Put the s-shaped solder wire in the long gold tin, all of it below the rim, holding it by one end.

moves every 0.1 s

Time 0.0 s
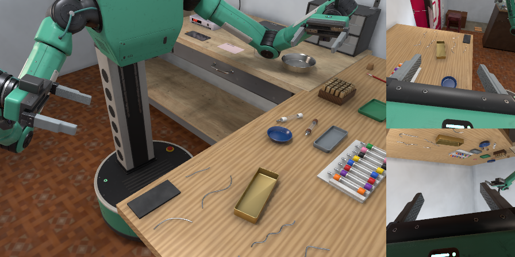C538 R441594383593537501497506600110e361645434 L586592466441533426425510565110e582632570

R500499501500500500492 L499499501
R505501502498499501500
R513505505494497504491
R522509507490495506500
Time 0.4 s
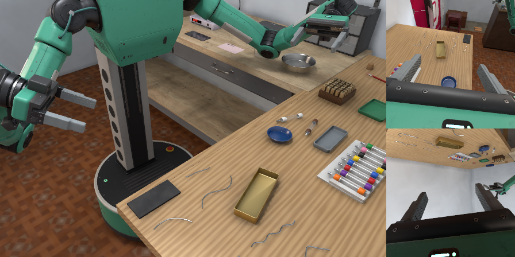C538 R445596384591541501493512599093e362644433 L586592466441533426425510565110e582632570

R528511508488493508492
R532513509487492509500
R533514509486492509492e515495489 L500499502
R532514509486492509500e518496489 L500499502
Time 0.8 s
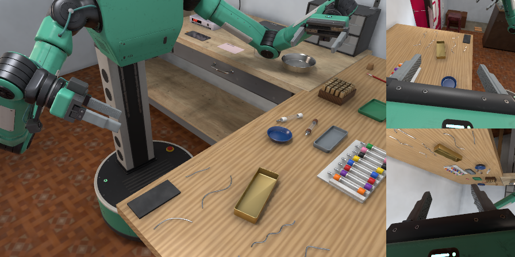C538 R460602387585553502479530593077e366642429 L586592466441533426425510565110e582632570

R532514510486492509491
R532515510486493509500
R532515509486493508492
R531516509486492508500
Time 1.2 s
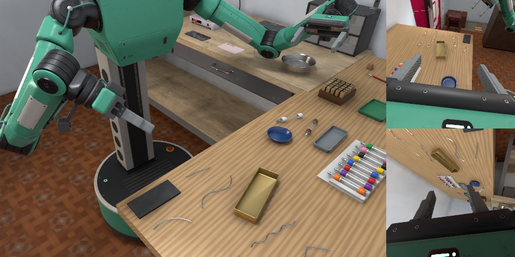C538 R475609391577564499463545581060e373639424 L586592466441533426425510565110e582632570

R531517509486492509492
R531516508486492509500e525496492
R531517508486492509491e527497493
R530518509486493509500e525497494
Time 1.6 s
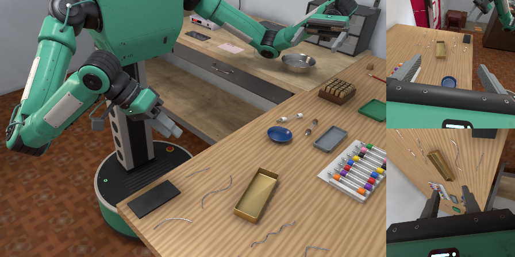C538 R489617394567574493447554565043e383637420 L586592466441533426425510565110e582631570

R530518509486492509492e525497494
R529518508486492508500
R528520507486493508492
R528521508486492509500
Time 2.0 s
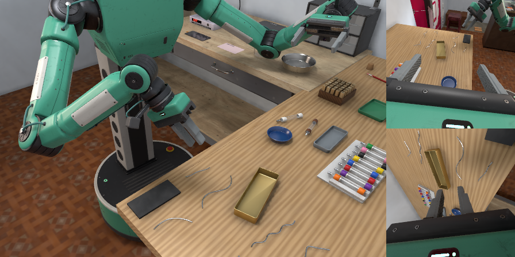C538 R502627398558580484432558545027e393636418 L586592466441533426425510565110e582632570

R527521508487492509492
R526524507486492509500
R525525507486492509500
R522525507487493508500e521502503
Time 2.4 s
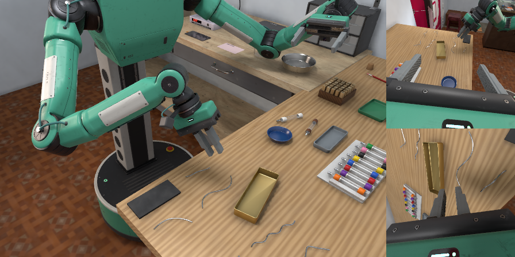C538 R513636400549583475421555526019e403634418 L586592466441533426425510565110e582632570

R518525506488493507500e518503504
R514523505489494506500e514503504
R508516502492496504500
R503509502496498503500
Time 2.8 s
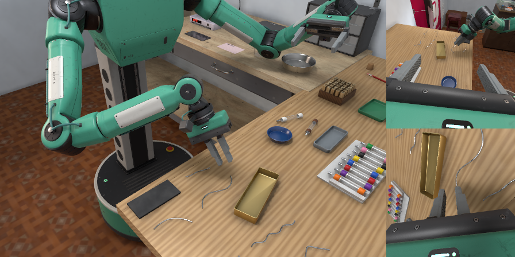C538 R520647402544583465414550510019e409635419 L586592466441533426425510565110e582631570

R500502501
R499499500
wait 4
R498498501
R497498501
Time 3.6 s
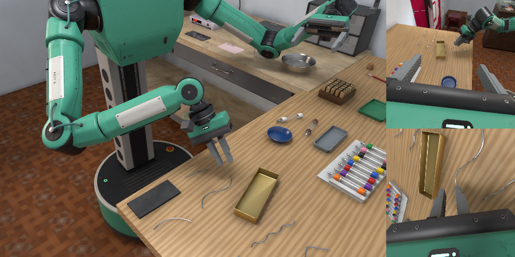C538 R520647402543583465413549510019e409635419 L586592466441533426425510565110e582632570

R498499500
hold
hold
R501502499503500504500
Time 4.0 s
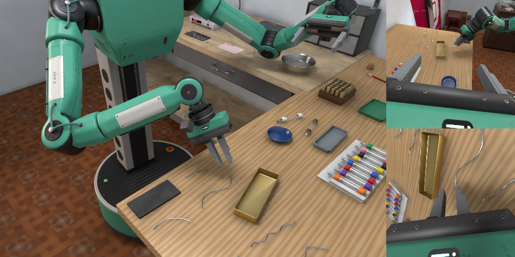C538 R520647402542584465413548510019e409635419 L586592466441533426425510565110e582632570

R503505497507500508500
R506508496509500511500
R506510496510500512500
R505509496510499512500
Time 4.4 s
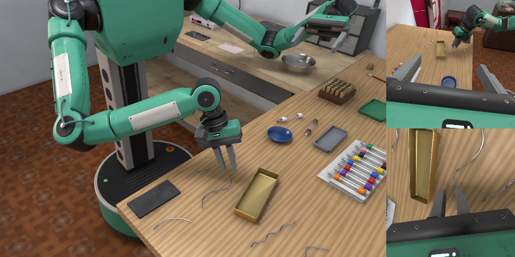C538 R523651400529592476407534515019e418631418 L586592466441533426425510565110e582632570

R503510497510500513500
R502511498511500513500
R502511499511500512500e528492506
R501510499509500511500
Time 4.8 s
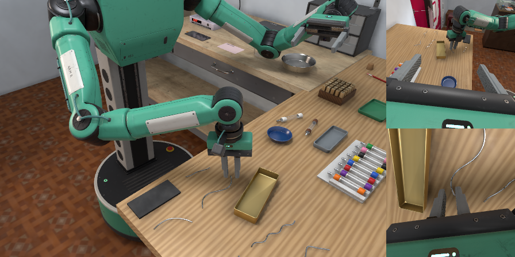C538 R524656399511599492402512518019e430627419 L586592466441533426425510565110e582631570

R499509500507500509500
R498508500504500506500
R499509500502500503500
R498508500
